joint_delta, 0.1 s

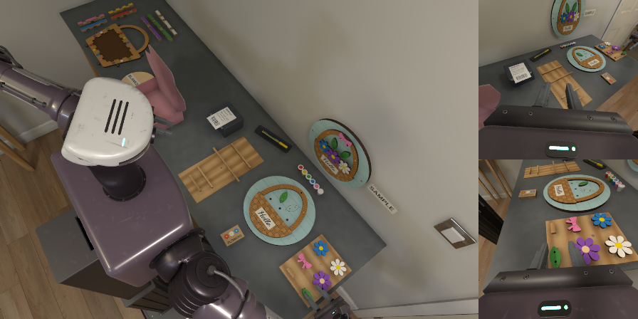R joints 60 65 -127 57 5 68 -144, 376 -413 924, 7 81 -59, 100 -8 0, 40. L joints 61 129 -125 132 6 28 -136, 265 337 1108, 69 -51 -52, -59 -81 0, 30. Torso joints 932. Base. Camera 75 -308 2063, 30 36 -88, 81 -58 4

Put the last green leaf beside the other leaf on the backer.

R464465499420517561480500 L500500500499500501500500 B500500500
